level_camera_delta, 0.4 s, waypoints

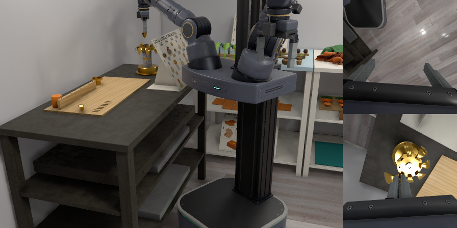R -169 321 2297, 0 100 3, 17 3 -99, 4. L 305 252 1103, 0 100 0, 54 0 -84, 110. Base. Camera 581, -1 35 94, 100 3 0

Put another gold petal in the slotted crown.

R501552507497502500496 L500500500500500500500 B500500500
